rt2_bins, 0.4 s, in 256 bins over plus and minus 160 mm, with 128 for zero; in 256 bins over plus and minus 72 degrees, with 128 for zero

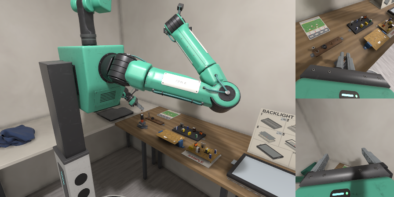R 476 -219 745, 83 55 -7, 55 -84 0, 110. L 531 180 168, 52 -50 -70, -70 -71 -1, 8. Base. Camera -336 -841 690, 64 70 -31, 73 -68 -3

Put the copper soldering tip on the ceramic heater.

0 128 128 128 128 128 128 0 128 128 127 128 128 128 181 128 128 128
